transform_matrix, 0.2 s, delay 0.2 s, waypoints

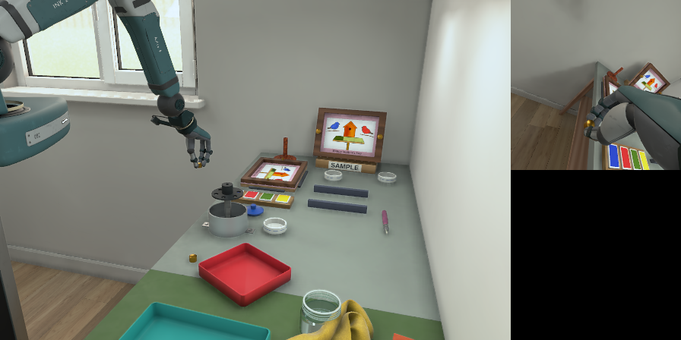R 421 431 96, 0 0 -100, 66 75 0, 9, tips 15 34 124, 24 59 126, 7 57 125. Base. Camera 526 -803 507, 6 94 -34, 100 -6 0
matrix: -0.748 0.664 -0.003 0.421 0.664 0.748 -0.003 0.431 0.001 -0.004 -1.000 0.096; gripper: 0.009; thumb: 0.015 0.034 0.124; index: 0.024 0.059 0.126; middle: 0.007 0.057 0.125
base: 0.000 0.000 0.000

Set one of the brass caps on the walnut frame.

matrix: -0.712 0.702 -0.003 0.465 0.702 0.712 -0.003 0.432 0.000 -0.004 -1.000 0.097; gripper: 0.000; thumb: 0.018 0.047 0.120; index: 0.022 0.051 0.123; middle: 0.007 0.052 0.124
